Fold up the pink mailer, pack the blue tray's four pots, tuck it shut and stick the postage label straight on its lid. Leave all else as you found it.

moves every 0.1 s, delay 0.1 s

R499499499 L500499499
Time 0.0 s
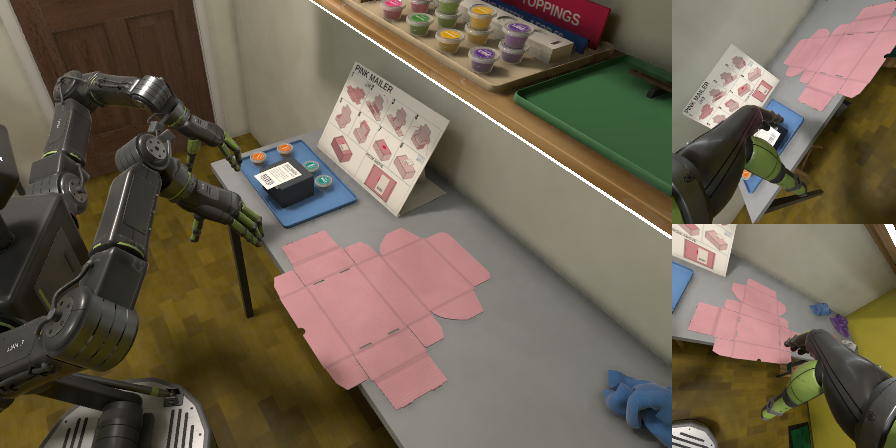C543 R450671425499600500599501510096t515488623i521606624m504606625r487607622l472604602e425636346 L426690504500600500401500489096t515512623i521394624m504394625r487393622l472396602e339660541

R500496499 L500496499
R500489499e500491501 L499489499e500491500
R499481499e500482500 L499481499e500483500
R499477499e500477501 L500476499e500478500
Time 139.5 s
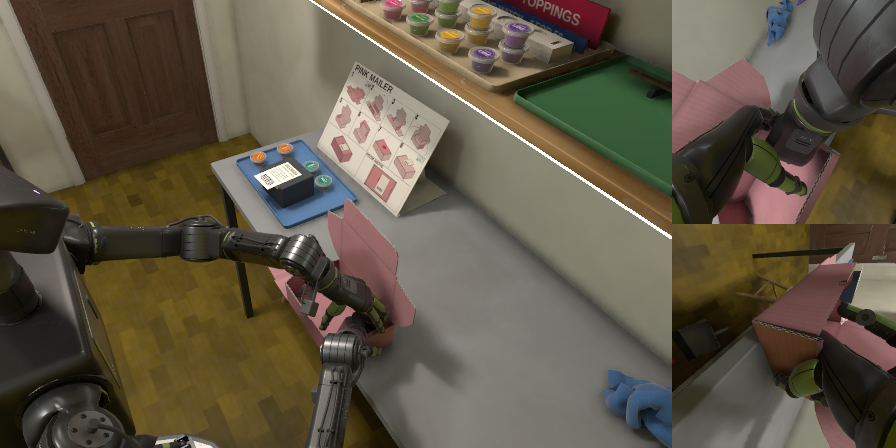C543 R523740408568569523448524582006t516537624i520558624m504558624r488555621l473557609e488704307 L511723411498600500400498499096t515512623i522390622m504394625r487394622l473397603e427699450

Li498510503
Li498511503
Li498511504
Li498512504
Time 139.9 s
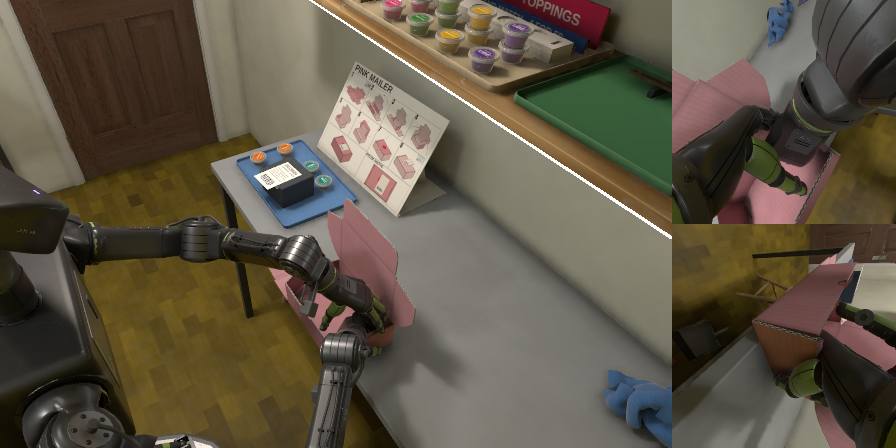C543 R523740408568569523448524582006t516537624i520558624m504558624r488555621l473557609e488704307 L511723411499600500400499499096t515512623i521391623m504394625r487394622l473397603e427699450

Li498513504m501499500
Li498513504
Li498513504m501498500
Li498514504
hold
Li498515504
Li498515504
Li498516504
Lm502497499
Li498516504
Li498517504m502496499
hold
Li497516504
Lm502495500
hold
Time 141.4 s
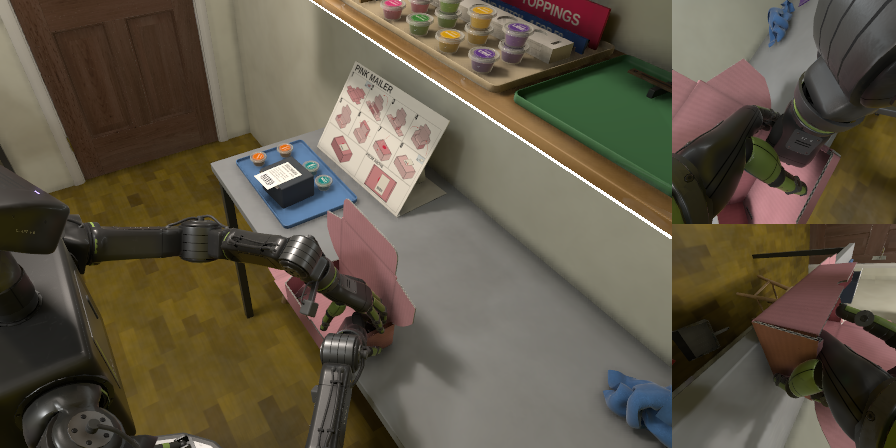C543 R523740408568569524447524582006t516537624i520558624m504558624r488555621l473557609e488704307 L511723411499600500400499499096t515512623i522392623m504395626r487394622l473397603e427700450

hold
hold
Lm502495499
hold
hold
Lm502494498
hold
hold
Li496517504
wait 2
Lm502494499
L497504502m502493499
L497498502
L498495502501500504500t500491502i499515504m500504500r500505500l500504502
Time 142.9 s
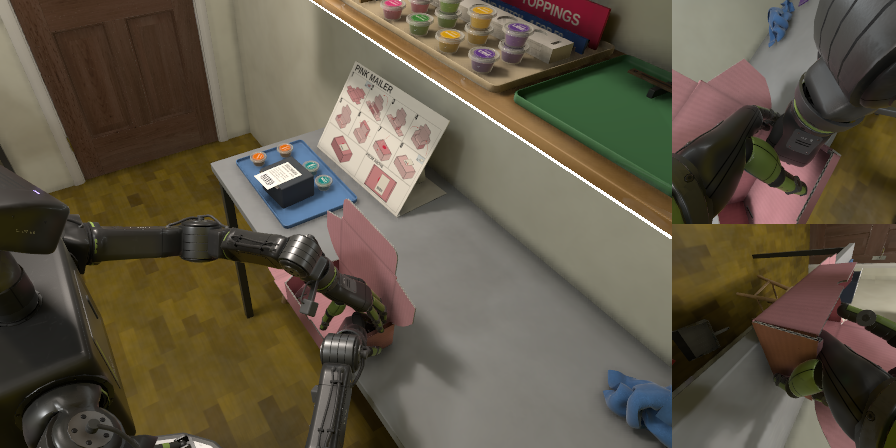C543 R523740408568569524447524582006t516537624i520558624m504558624r488555621l473557609e488704307 L511722411498600500400498499096t515512623i521393624m504392625r487394622l473397603e427699450

L499495502501501505500i501509501m500507500
L499496502501502506500i501505500r500505500l499504502
L500497502501502506500i501502500m500505500r500505500
L501497501501503506500m500506500
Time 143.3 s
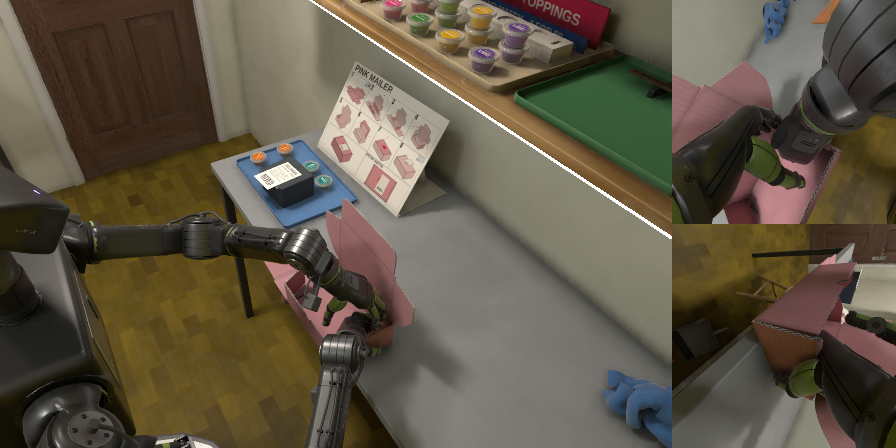C543 R522740408569568524448524582006t516537624i520558624m504558624r488555621l473557609e488704307 L510720412492600501400492500088t516503625i521403625m504398625r487400622l473404607e429696450

L501497501502503506500t500497500i500503500m500501500e507485497
L501497501502503506500t500492501i500505501m500501501
L501497501501503506500t499501500i500501500m500501500e506485497
L501497501501502505500i500499500
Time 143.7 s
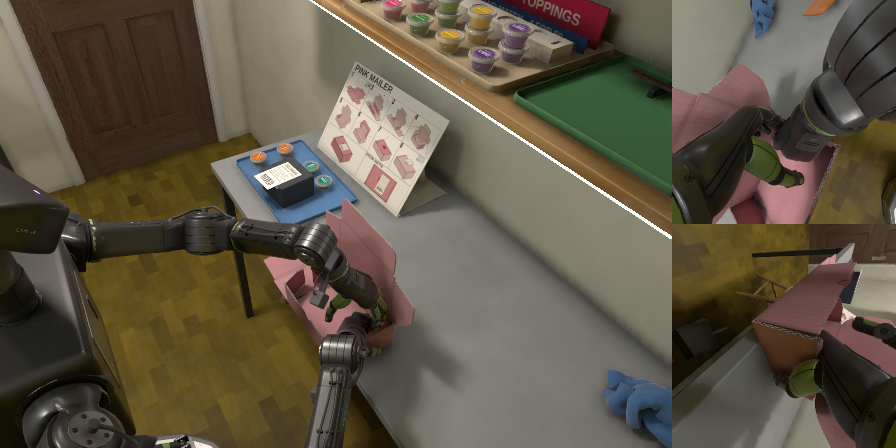C543 R522740408569568524448524582006t516537624i520558624m504558624r488555621l473557609e488704306 L511719412484599504401483504080t516498625i521405626m504401626r487403622l472405607e432691448

L501497501502502505500i500498500e506485496
L501497501501502504500
hold
Ll500498499
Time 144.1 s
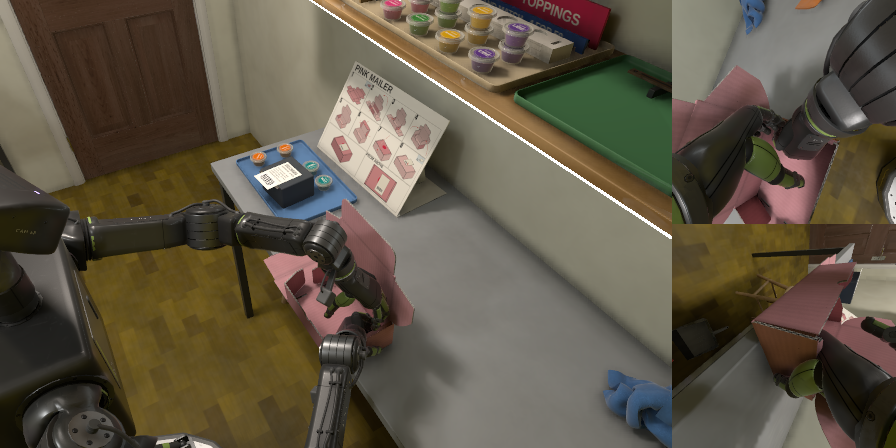C543 R522740408569568524448524582006t516537624i520558624m504558624r488555621l473557609e488704306 L511718412477597506403477507085t515503625i521403626m504403625r487403622l472405607e435685446

L499500501500500500500
hold
L500500501
L501500500e501494501
L501502499e500494502
L500504500e500496502
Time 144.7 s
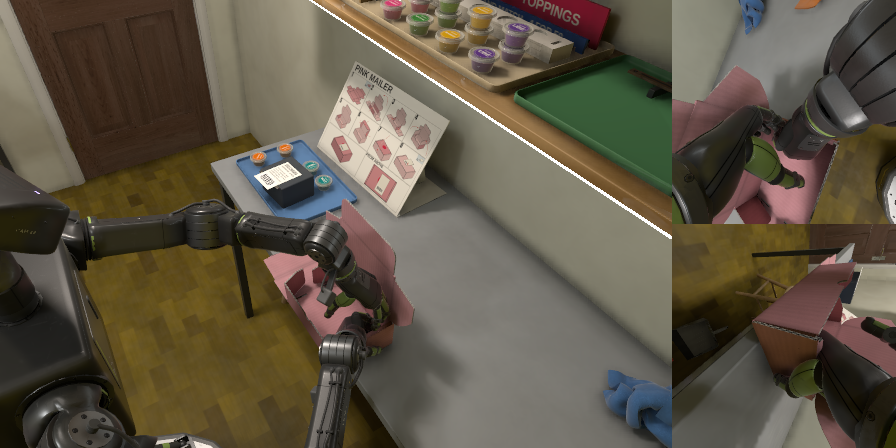C543 R522740408569568524448524582006t516537624i520558624m504558624r488555621l473557609e488704306 L511718412477597507403477507085t515503625i521403626m504403625r487403622l473405607e435683447

L500506501i500500499e499499502
L499508501i501500499e499498503
L498509501e499500502
L498511502e499500502
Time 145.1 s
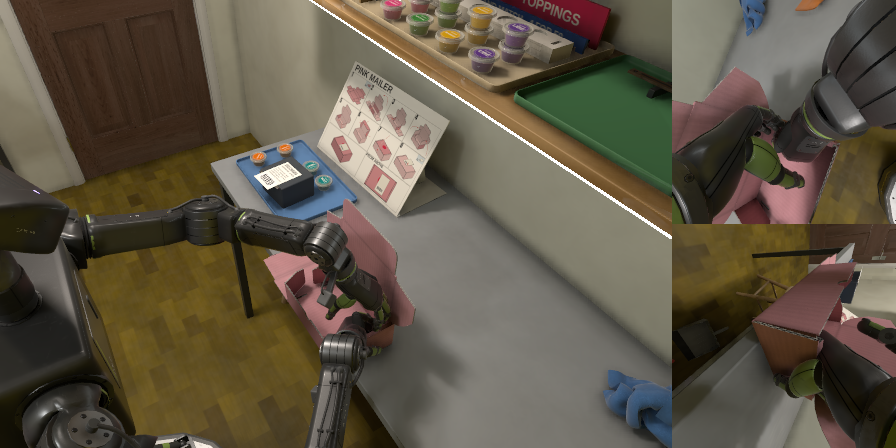C543 R523740408569569524448524582006t516537624i520559624m504558624r488555621l473557609e488704307 L512719412479597506403478507085t515503625i520404625m504403625r487403622l473405607e434682448

L498511502i502499500
L498511502i503499500
hold
Li503499501
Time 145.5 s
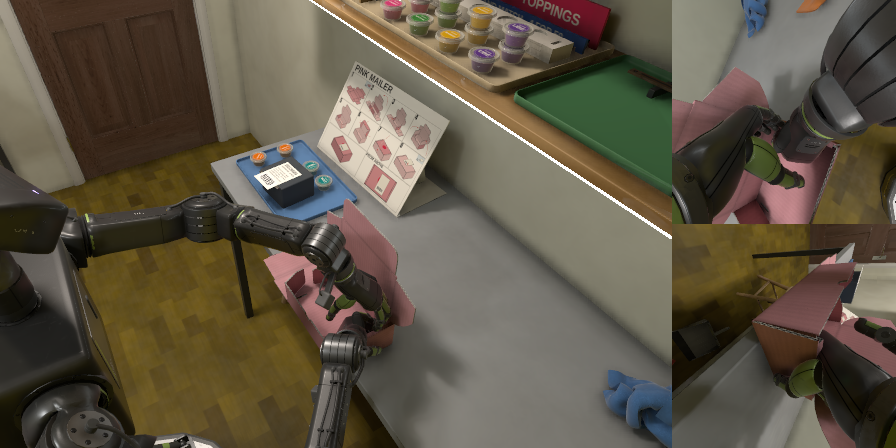C543 R523740408568569523447524582006t516537624i520559624m504558624r488555621l473557609e488704307 L512719412481598506402480507084t515503625i520405625m504403625r487403622l473405607e434681449

Li503499501
L497511501
L497514501i503496500e501500498
L497516501e501498499
L497517501i504495500e500499499
L497518502e502500497
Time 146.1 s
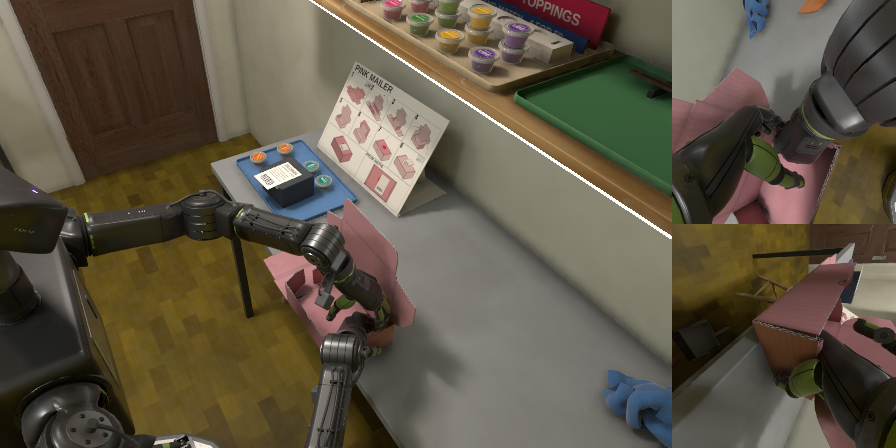C543 R523740408568569523448524582006t516537624i520559625m504558624r488555621l473557609e488704307 L512719412482598506402482507083t515503625i520406625m504403625r487403622l473404607e434679450

L497518502501500506500i505494500e501504496
Li505493499
Li505492499
hold
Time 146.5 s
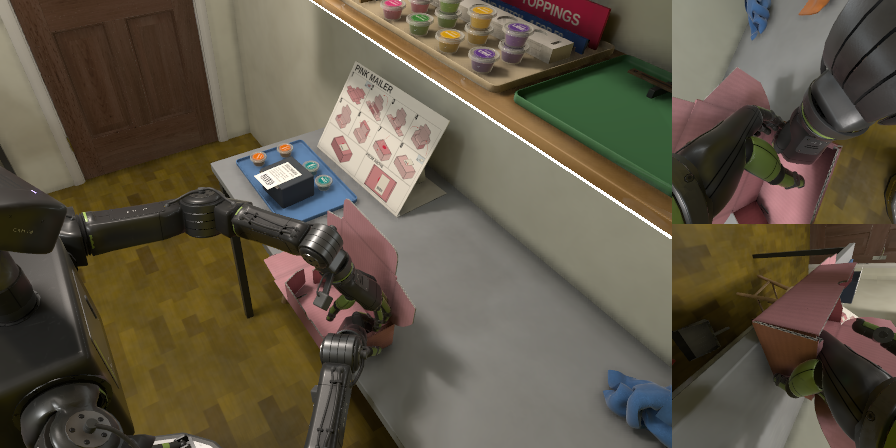C543 R523740408568569523447524582006t516537624i520559625m504558624r488555621l473557609e488704307 L512719412483598506402483507083t515503625i521406626m504403625r487403622l473404607e434679451

Rt500505499i500498500 Li505491499
Rt500501500i500500501
Rt500498500i500502500m500502500r500502500l500502500 Li505490498
Rt500497500i500504500m500503500r500504500l500504500
Rm500502500r500503500l500503500
Ri500502500 Li505489497
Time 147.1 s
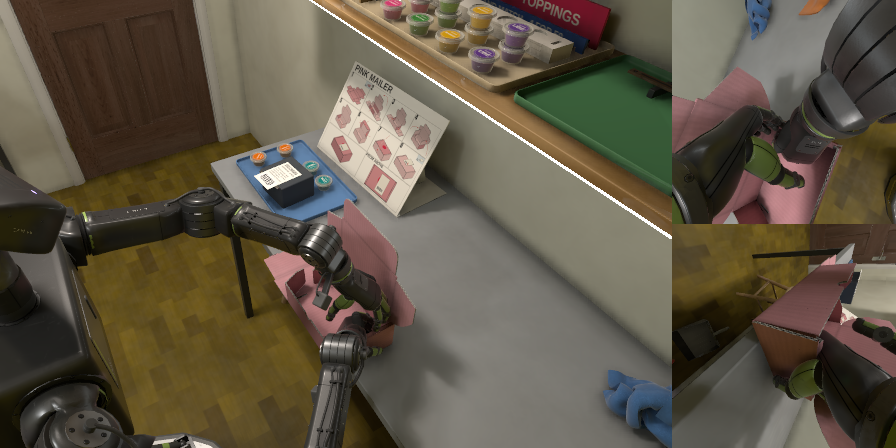C543 R522740408569569524447524581013t515532624i520560625m504560624r488558621l473560609e488704307 L512719412483598506402483507084t515503625i521405626m504403625r487403622l473404607e433679451

Rt501502499i500502500
R498512500 Li505489498
hold
R498511500 Li505489498
Rt500502500 Li505488497
Ri500502500
Ri500502501
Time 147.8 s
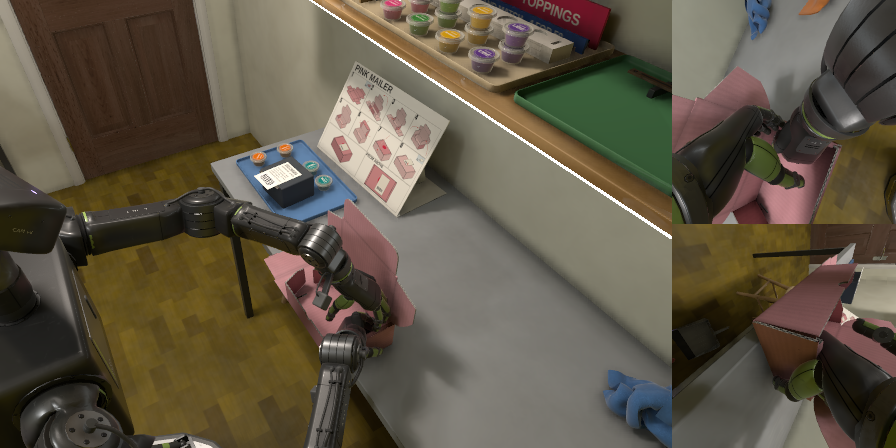C543 R522740408569568524448525581014t515532624i520562624m504560624r488558621l473561609e488704307 L512719412483598506402483507084t515503625i521405625m504403625r487403622l473404607e433679451

Rt501503500 Li505487497
hold
L499517501
R498510499 L499515501i505487497
R498508499i501501500 L499513501i505486497
R498507500 L499511501
R498506500 L499509500
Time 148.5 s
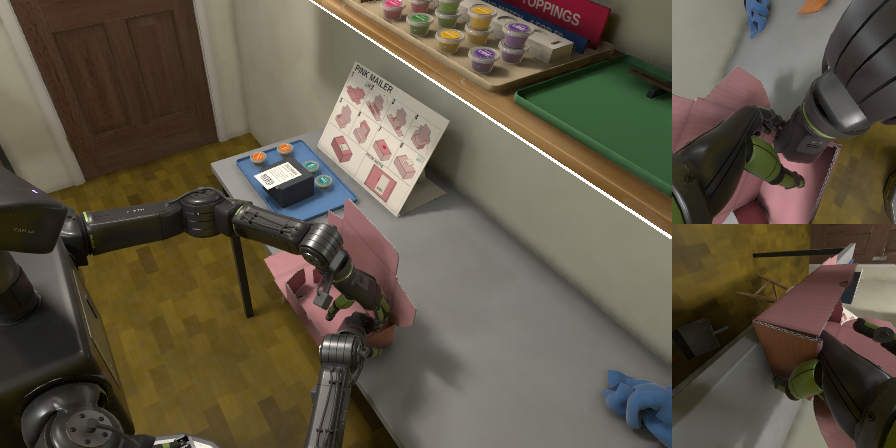C543 R522740408569568524448525581013t516533624i520563625m504560624r488558621l473561609e488704306 L512719412482598506402481507086t515503625i522402625m504403625r487403622l473404607e434679451

R498505499 L499502501i502495498
R498504499t500502500 L498496501i501502501
Li498504501
Li497506502
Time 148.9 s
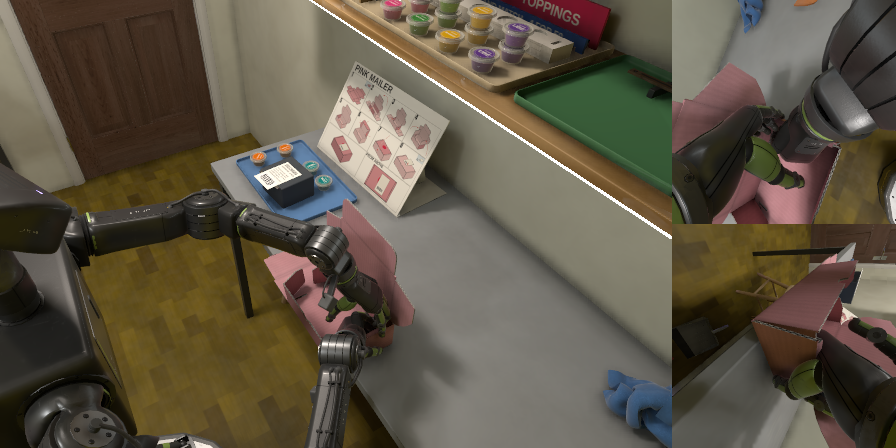C543 R523740408570567524448525582013t516534624i521563625m504560624r488558621l473561609e488704306 L512721412477597507403477507091t515503625i527391622m504403625r487403622l473404607e434679449

Li496508502
Li498510503
L498493501i497512503
Ri499500500 L497483501i497512503
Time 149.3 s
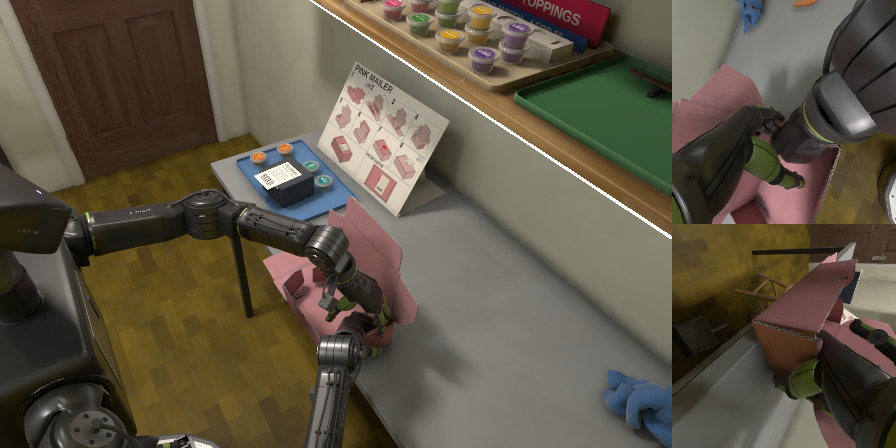C543 R522739408571567524448525582012t516534624i521563625m504560624r488558621l473561609e488705306 L512721412477597507403477507089t515503625i525394623m504403625r487403622l473404607e434679449

Rt500501499 L493479506499504498500t500490499i496505501m500512500r500512500l500511503
L487483515497511496500i498499500l500511503
L480492526495518494500t500491500m500512500r500511500l500506501
R499505500i501499500 L475501533494524492500t500495500m500505500l499499499
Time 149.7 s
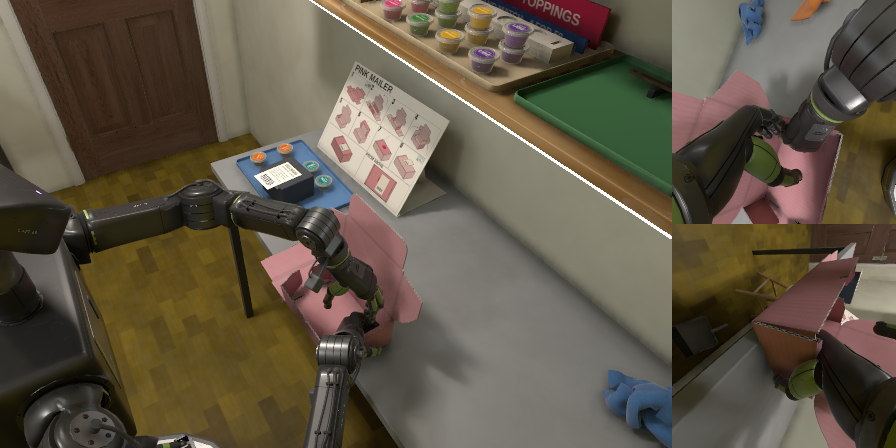C543 R522740408571567524448525582012t516534623i520563624m504560624r488558621l473561609e488705306 L508713416482598507404481519071t515494624i521402625m504414625r487414622l474417611e432677454

Rt499500500 L474507536493526491500t500495500m500504500r500504500l499497498e462520542
L475509535493527491500l499497498
L481519527494522493500t500501500m499500500r500498500l499495498
L493532516497512496500t500496500i500504501m500501500l499496498
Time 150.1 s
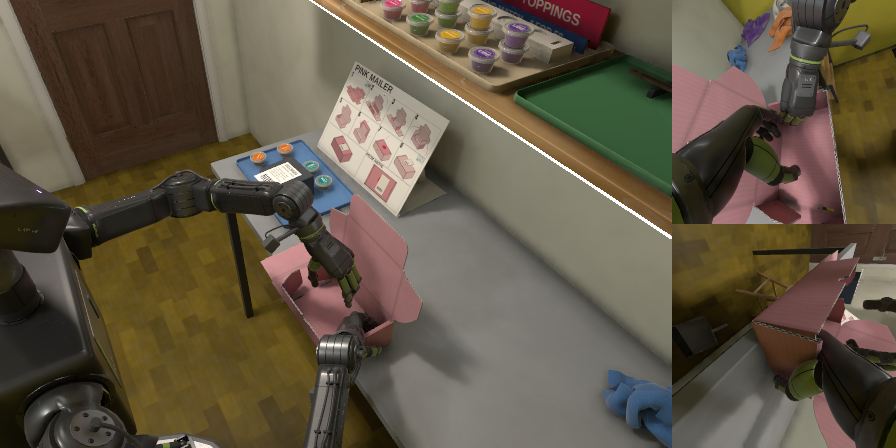C543 R522740408571566524448525582013t515533623i520562625m504560624r488558621l473561609e488705306 L497718432498600501418498557064t515489624i521401625m504419625r487418622l474417611e413688474

Rt500500501i500500501 L501542508499504499500t500498500i500505500r500501500
L505545504i500511500l499497498
L505540502i500510499l499497498
Rt501501500 L502529501i500510500l499497498
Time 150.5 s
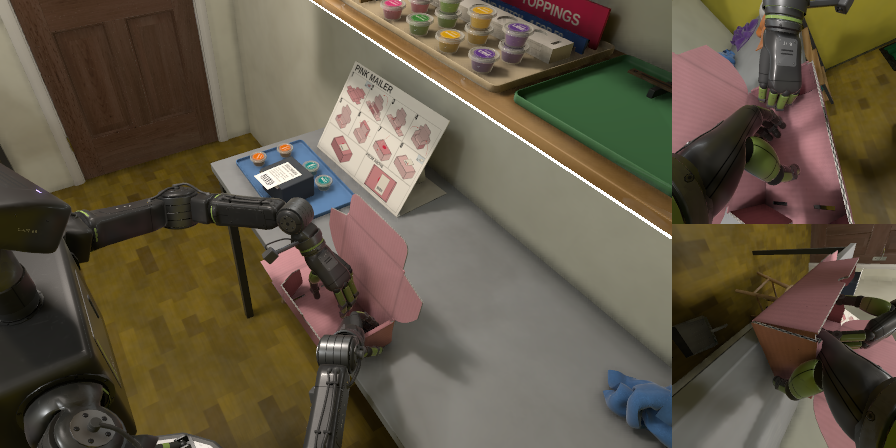C543 R522740408571567524448525582014t515532624i520562625m504560624r488558621l473561609e488705306 L498735434499600500420499560057t515487624i521411626m504419625r487418622l474417611e411695473

L500520500t500497500i500498500m500501500l499500498
Rt501502499 L499515499t500492500i500499501m500502500
Ri501500499 L498516500t501489499i500501500m500502500
Lt500501500i500504500m500499500
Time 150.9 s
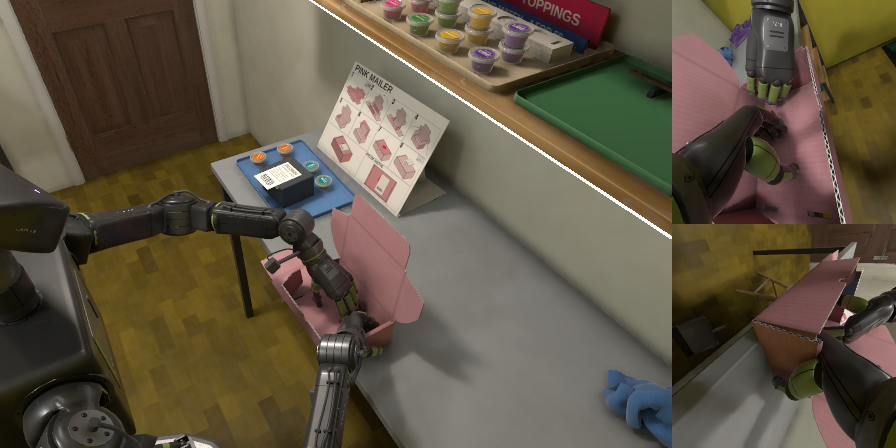C543 R522740408571567524448526582014t516533624i521563625m504560624r488558621l473561609e488704306 L499740434501600500420501560052t515486624i521416626m504421625r487419622l473418609e410699471

Rt501502500i500499499
L498516501i500505499
Li500504500m500498501
R498503499
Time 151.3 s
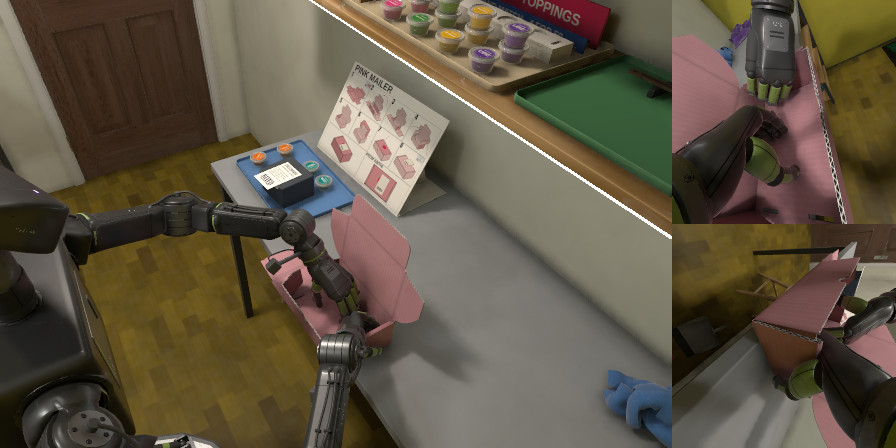C543 R523740408570567523448526582013t516533624i521563625m504560624r488558621l473561609e488704306 L499740434501600500420501560054t515489624i521419625m504421625r487419622l473417609e411699471

R498501499 Lt500497501m500497501
R498499500
R498497500i500498499 L496516502m499496501
R498496500 Lt500496500i500504500
R498494500t500501500 Lt500497500i500503500m500498501
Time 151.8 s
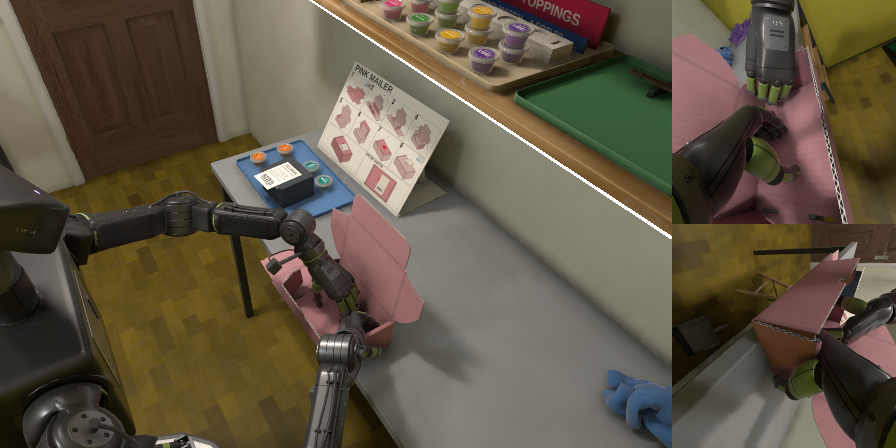C543 R522739408571567523449526582013t516533624i521563625m504560624r488558621l473561609e488704306 L500740434500600500420500560054t515489625i521419625m504421625r487419622l473417609e411699471

R499494500i499498500 Lt500494499m500500501
Lt500493500i500504500m500501500
Rt499500500
Li500503500
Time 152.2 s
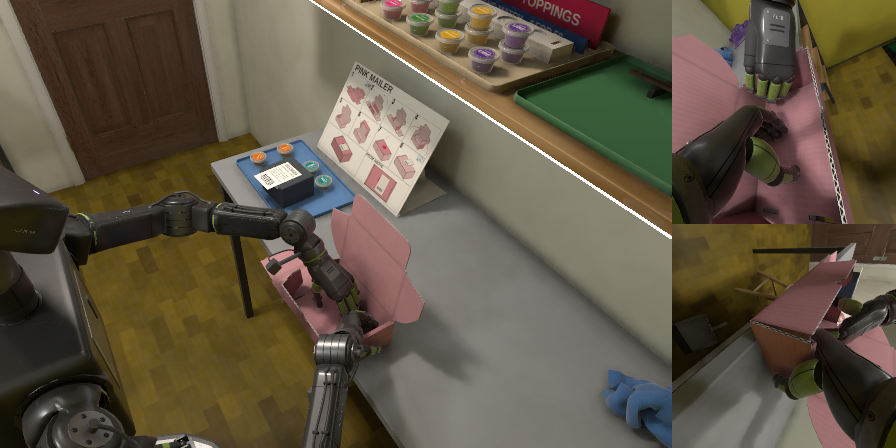C543 R522738407572565524449526582012t516534624i520563625m504560624r488558621l473561609e488704305 L500740434501600500420501560054t515489624i521419625m504421625r487419622l473417609e411699471

Ri500497499 Lt500494500
Rt500499500
hold
R500499501t500499500
Ri501498500
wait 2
R501502501501500500500i500497499
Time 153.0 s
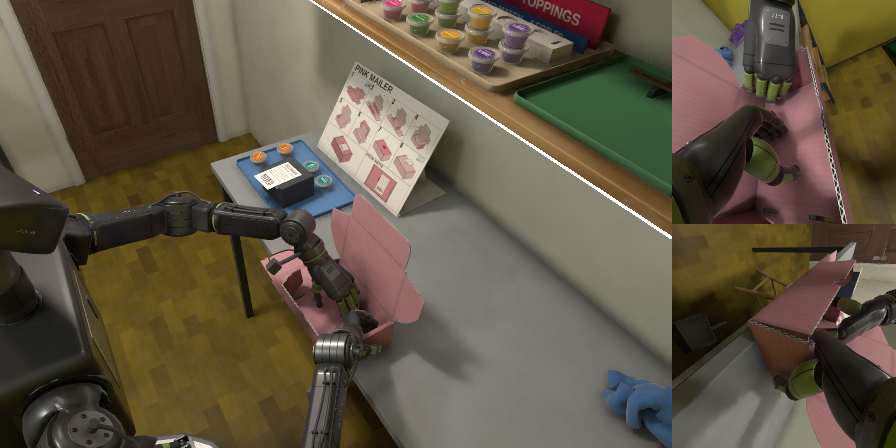C543 R522737408572565524449526582013t515533624i521562625m504560624r488558621l473561609e488704306 L500740434501600500420501560054t515489624i521419625m504421625r487419622l473417609e411699471

R501505501502500501500
R501507500502499502500
R500508501503499501500
R500509501503499501500
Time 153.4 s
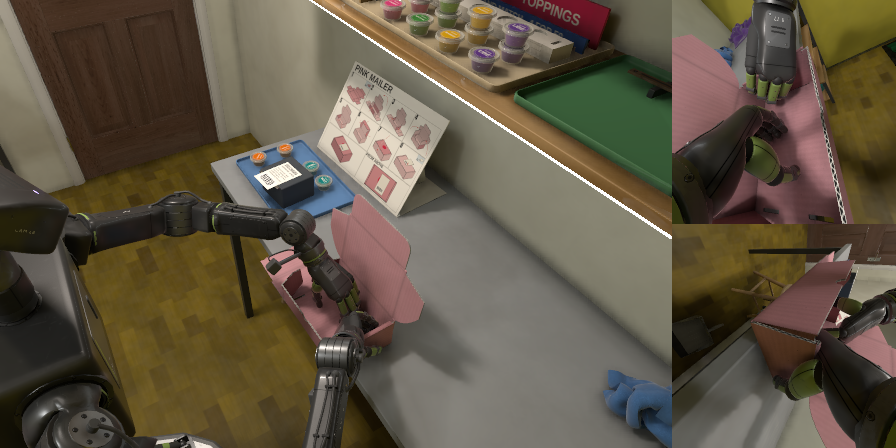C543 R522739408571565528448522583012t515533624i521560624m504560624r488558621l473561609e487705304 L500740434501600500420501560054t515489624i521419625m504420625r487419622l473417609e411699471

R501511500502499501500t501501499
R502513499502499500500i500501500
R502516499503499500500i500500501 Lt501495500
R502518499503499500500 Lt501496500
